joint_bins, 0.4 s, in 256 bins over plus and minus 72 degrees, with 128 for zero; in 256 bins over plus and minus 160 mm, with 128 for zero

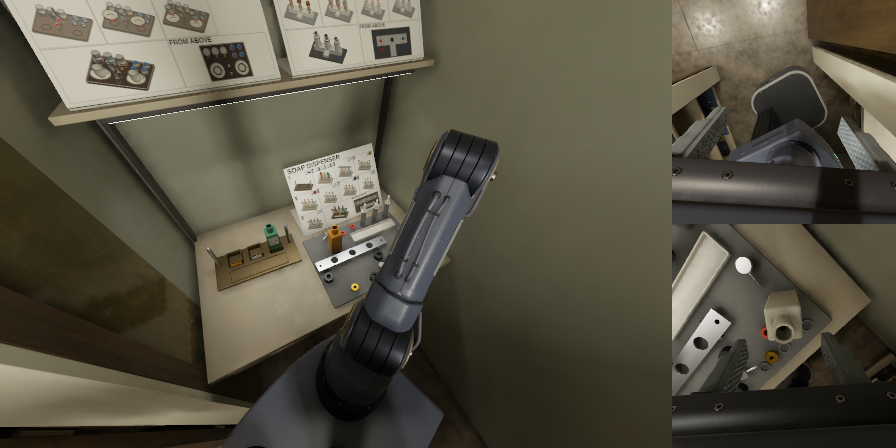R joints 70 23 -4 80 -5 58 -8, 191 -674 177, 0 1 -100, -89 -46 0, 72. L joints 6 -33 -12 112 -26 94 35, 168 384 390, 0 0 -100, 82 -57 0, 110. Torso joints 586. Base. Head -45 48. Camera 25 -57 778, 47 -47 -75, -71 -70 0

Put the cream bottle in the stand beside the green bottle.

129 131 128 130 129 123 127 166 128 128 128 128 128 128 128 255 128 128 128 128 128 128
